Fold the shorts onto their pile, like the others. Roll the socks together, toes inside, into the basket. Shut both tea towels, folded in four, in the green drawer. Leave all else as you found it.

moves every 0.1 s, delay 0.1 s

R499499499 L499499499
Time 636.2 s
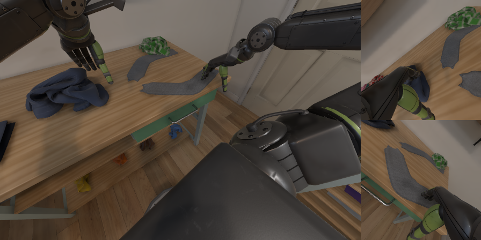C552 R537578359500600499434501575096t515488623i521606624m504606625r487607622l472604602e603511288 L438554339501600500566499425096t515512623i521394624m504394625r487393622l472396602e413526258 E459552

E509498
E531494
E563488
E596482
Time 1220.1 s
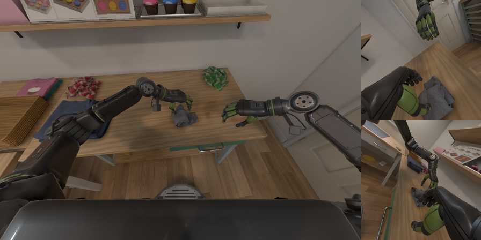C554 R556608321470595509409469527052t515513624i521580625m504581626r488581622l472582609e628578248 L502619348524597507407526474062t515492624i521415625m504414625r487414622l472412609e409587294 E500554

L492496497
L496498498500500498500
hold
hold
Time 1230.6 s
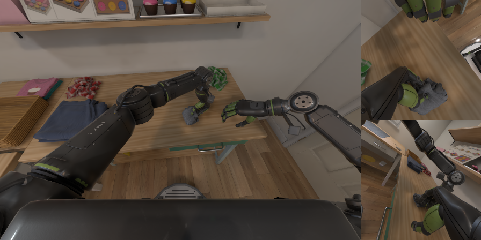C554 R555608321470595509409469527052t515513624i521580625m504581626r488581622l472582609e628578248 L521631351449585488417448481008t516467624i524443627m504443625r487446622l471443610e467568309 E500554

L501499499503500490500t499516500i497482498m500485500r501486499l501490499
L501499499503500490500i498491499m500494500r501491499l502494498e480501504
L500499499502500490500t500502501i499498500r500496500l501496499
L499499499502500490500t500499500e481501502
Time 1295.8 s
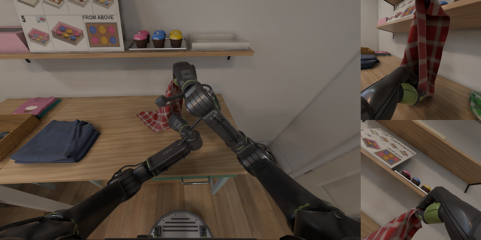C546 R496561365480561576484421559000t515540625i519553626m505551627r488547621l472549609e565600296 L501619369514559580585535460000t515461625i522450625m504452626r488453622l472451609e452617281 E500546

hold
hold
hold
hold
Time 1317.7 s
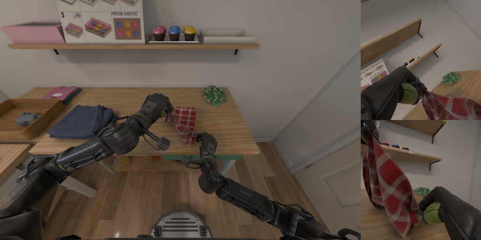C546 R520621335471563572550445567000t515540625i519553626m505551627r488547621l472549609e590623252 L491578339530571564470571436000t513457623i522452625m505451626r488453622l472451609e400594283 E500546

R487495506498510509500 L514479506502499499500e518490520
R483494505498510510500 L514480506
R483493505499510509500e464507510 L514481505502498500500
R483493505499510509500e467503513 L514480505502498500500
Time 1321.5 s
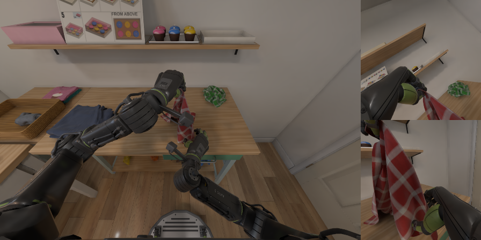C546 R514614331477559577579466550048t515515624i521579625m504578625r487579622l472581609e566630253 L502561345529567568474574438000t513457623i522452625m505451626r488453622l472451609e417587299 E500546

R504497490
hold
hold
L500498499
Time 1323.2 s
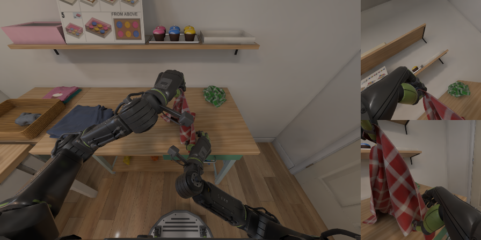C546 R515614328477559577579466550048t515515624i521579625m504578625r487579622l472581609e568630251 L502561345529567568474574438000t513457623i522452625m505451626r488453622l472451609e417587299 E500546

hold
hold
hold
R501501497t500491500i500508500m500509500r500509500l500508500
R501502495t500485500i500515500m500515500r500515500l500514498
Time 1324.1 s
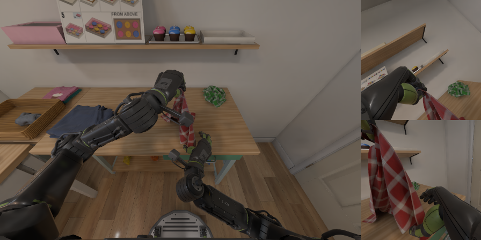C546 R515615325476559577580466550077t515501624i521593626m504593625r487593622l472593608e569630249 L502561345529567568474574438000t513457623i522452625m505451626r488453622l472451609e417587299 E500546

R500503494
R501503494
R501503494
R501502494
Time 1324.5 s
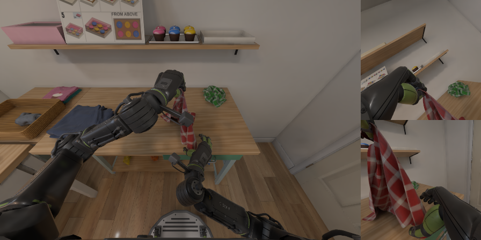C546 R515617323476559577580466550078t515500624i521593626m504593625r487593622l472593608e570631247 L502561345529567568474574438000t513457623i522452625m505451626r488453622l472451609e417587299 E500546

R501502495501499500500
R501502495
R500501496
hold
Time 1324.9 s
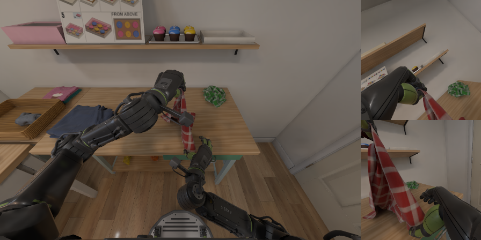C546 R515618321476558578579466550078t515500624i521594626m504593625r487593622l472593608e571631245 L502561345529567568474574438000t513457623i522452625m505451626r488453622l472451609e417587299 E500546

hold
hold
hold
hold
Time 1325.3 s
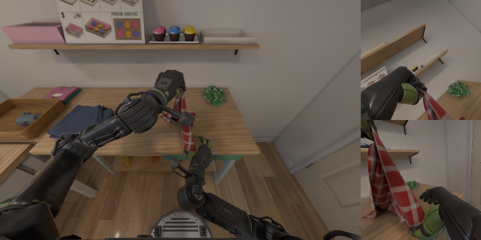C546 R515618321476558578579466550078t515500624i521594626m504593625r487593622l472593608e571631245 L502561345529567568474574438000t513457623i522452625m505451626r488453622l472451609e417587299 E500546

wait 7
L500499500 B499500500
L500499502 B497500500
L500499505 B494500500
L500499506 B492500500
L500498508 B490500500
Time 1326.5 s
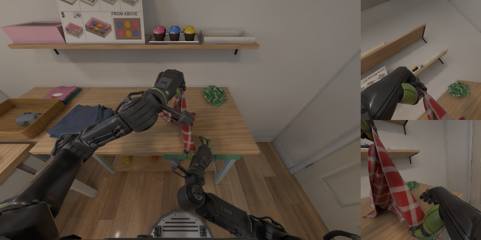C546 R515618321476558578579466550078t515500624i521594626m504593625r487593622l472593608e571631244 L502561346529567568474574438000t513457623i522452625m505451626r488453622l472451609e417587298 E500546

L500498510 B488500500
L500499512 B486500499
L500499513 B485500499
L500499514 B485499500
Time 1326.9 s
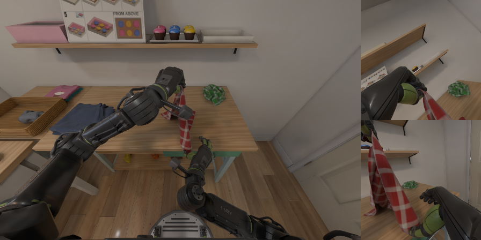C546 R515618321476558578579466550078t515500624i521594626m504593625r487593622l472593608e571631244 L502561351529567568474574438000t513457623i522452625m505451626r488453622l472451609e416586299 E500546

L500498513 B485499500
L500499514 B485500500
L500499514 B485500500
R500499499 L499499512 B486500500
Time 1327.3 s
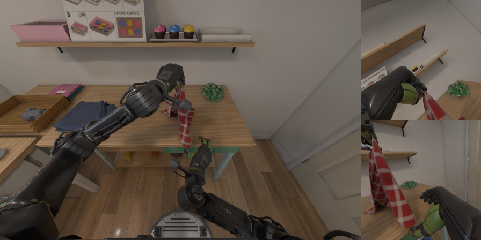C546 R515618321476558578579466550078t515500624i521594626m504593625r487593622l472593608e571631244 L502561359529567568474574438000t513457623i522452625m505451626r488453622l472451609e417586299 E500546

L499498510 B488500499
L500498509 B490500499
L500499509e499496502 B491500500
L500500506 B493500500
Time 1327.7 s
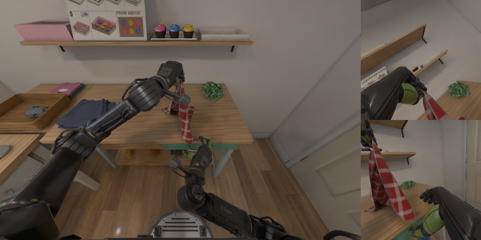C546 R515618321476558578579466550078t515500624i521594626m504593625r487593622l472593608e571631245 L502561363529567568474574438000t513457623i522452625m505451626r488453622l472451609e417585300 E500546

L500499502 B496500500
L500498500
hold
hold
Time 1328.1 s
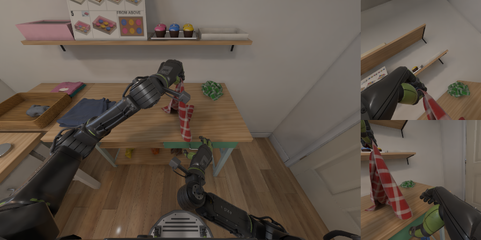C546 R515618321476558578579466550078t515500624i521594626m504593625r487593622l472593608e571631245 L502561365529567568474574438000t513457623i522452625m505451626r488453622l472451609e417584300 E500546

hold
hold
hold
hold
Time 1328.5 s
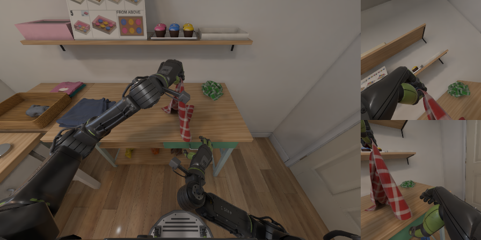C546 R515618321476558578579466550078t515500624i521594626m504593625r487593622l472593608e571631244 L502561365529567568474574438000t513457623i522452625m505451626r488453622l472451609e417584300 E500546

hold
hold
hold
hold
L501499499499502502500
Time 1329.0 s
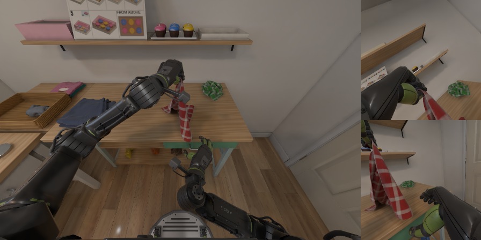C546 R515618321476558578579466550078t515500624i521594626m504593625r487593622l472593608e571631244 L502561365529567568474574438000t513457623i522452625m505451626r488453622l472451609e417584300 E500546

L501498500497504503500
L501498500496505503500
L501498500496505503500
L502498500496506504500
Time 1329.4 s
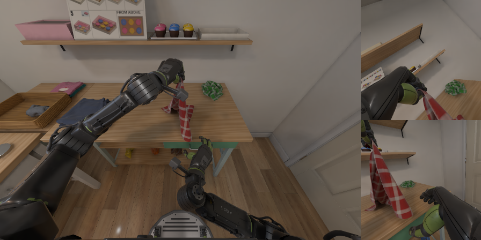C546 R515618321476558578579466550078t515500624i521594626m504593625r487593622l472593608e571631245 L502561365530570564469571437000t513457623i522452625m505451626r488453622l472451609e416581301 E500546

L502498500495507505500
L502499500493508506500
L502498500493509507500
L502497501493509507500
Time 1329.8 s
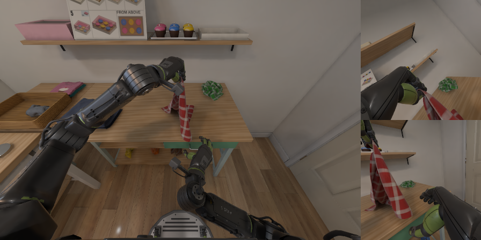C546 R515618321476558578579466550078t515500624i521594626m504593625r487593622l472593608e571631245 L503561366530578555457563435000t513457623i522452625m505451626r488453622l472451609e414575302 E500546

L502498501493509507500
L503499500493510507500
L503498500493510507500
L503498501493509506500
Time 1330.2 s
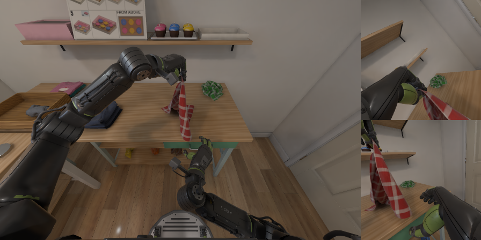C546 R515618321476558578579466550078t515500624i521594626m504593625r487593622l472593608e571631244 L503561366529586543442551436000t513457623i522452625m505451626r488453622l472451609e414568304 E500546

L503498501493509506500
L503498501493509507500
L503498500493509507500
L503499500493509507500
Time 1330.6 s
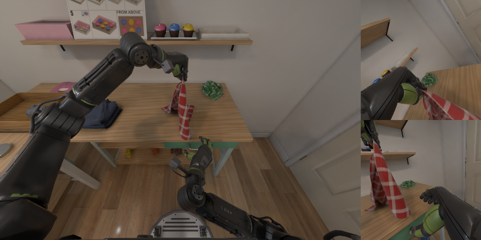C546 R515618321476558578579466550078t515500624i521594626m504593625r487593622l472593608e571631244 L504561367525592529430538440000t513457623i522452625m505451627r488453622l472451609e417562306 E500546

L503499500493509507500
L503499500493509506500
L503498500494508505500
L502498500495506505500
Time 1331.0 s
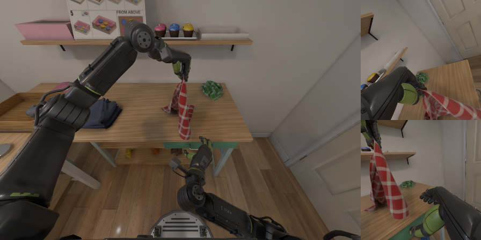C546 R515618321476558578579466550078t515500624i521594626m504593625r487593622l472593608e571631244 L505561367519597516419525447000t513457623i522452625m505451627r488453622l472451609e423557309 E500546

L501498500496505504500
L502499500497505504500
L501499500497504503500
L501499499498503502500
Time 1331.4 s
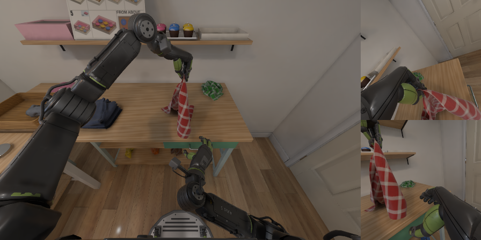C546 R515618321476558578579466550078t515500624i521594626m504593625r487593622l472593608e571631244 L506561367514599508413516453000t513457623i522452625m505451627r488453622l472451609e428553310 E500546

hold
hold
hold
hold
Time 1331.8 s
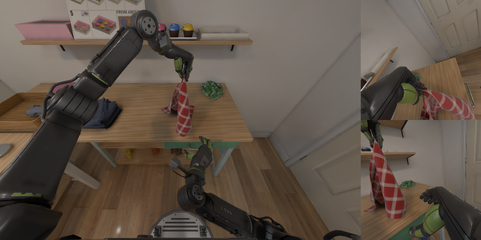C546 R515618321476558578579466550078t515500624i521594626m504593625r487593622l472593608e571631244 L506561367512599506412514455000t513457623i522452625m505451627r488453622l472451609e430552310 E500546

hold
hold
hold
hold
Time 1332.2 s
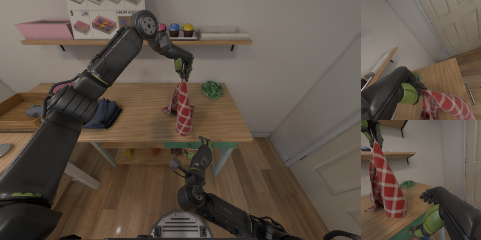C546 R515618321476558578579466550078t515500624i521594626m504593625r487593622l472593608e571631244 L506561367512599506412514455000t513457623i522452625m505451627r488453622l472451609e430552310 E500546

hold
hold
hold
hold
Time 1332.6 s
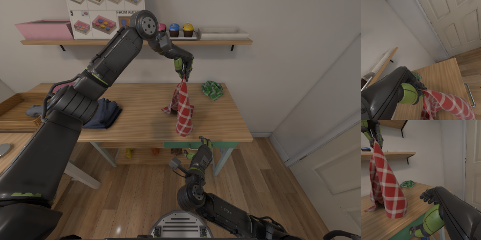C546 R515618321476558578579466550078t515500624i521594626m504593625r487593622l472593608e571631244 L506561367512599506412514455000t513457623i522452625m505451627r488453622l472451609e430552310 E500546

hold
hold
hold
hold
